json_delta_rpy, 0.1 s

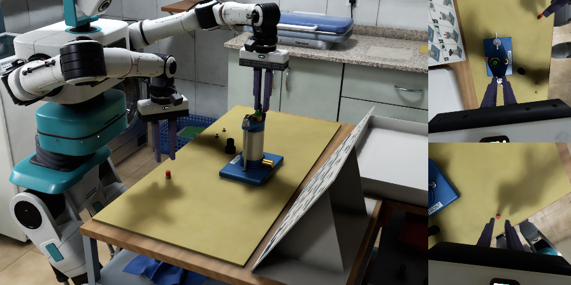R 347 -75 79, 0 0 -100, -74 -67 0, 30. L 568 113 190, 0 0 -100, -100 6 0, 15. Base. Camera 910 -1219 713, -31 85 -42, 94 35 1

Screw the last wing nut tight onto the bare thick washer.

{"left": {"rotation": {"roll": 0.0, "pitch": 0.0, "yaw": -11.9}, "grip": 0.00}}
